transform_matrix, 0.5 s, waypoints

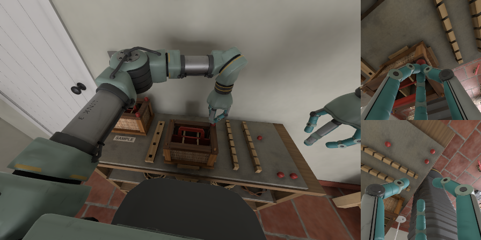R 376 -377 264, 0 0 -100, -100 -2 0, 51, tips 0 -34 147, 29 17 147, -29 17 147. L 494 -90 188, 0 0 -100, 1 -100 0, 0, tips 0 6 147, 6 -4 147, -7 -4 147. Base. Camera 106 8 568, 69 9 -72, 13 -99 0
right matrix: 0.019 -1.000 0.003 0.376 -1.000 -0.019 0.002 -0.377 -0.002 -0.003 -1.000 0.264; gripper: 0.051; thumb: 0.000 -0.034 0.147; index: 0.029 0.017 0.147; middle: -0.029 0.017 0.147
left matrix: 1.000 0.005 0.000 0.494 0.005 -1.000 0.002 -0.090 0.000 -0.002 -1.000 0.188; gripper: 0.000; thumb: 0.000 0.006 0.147; index: 0.006 -0.004 0.147; middle: -0.007 -0.004 0.147
base: 0.000 0.000 0.000

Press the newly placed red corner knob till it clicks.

right matrix: 0.019 -1.000 0.003 0.376 -1.000 -0.019 0.001 -0.377 -0.001 -0.003 -1.000 0.264; gripper: 0.052; middle: -0.028 0.016 0.146
left matrix: 1.000 0.004 -0.004 0.493 0.004 -1.000 0.004 -0.090 -0.004 -0.004 -1.000 0.176; gripper: 0.048; thumb: 0.000 -0.027 0.122; index: -0.031 0.018 0.109; middle: 0.030 0.017 0.109
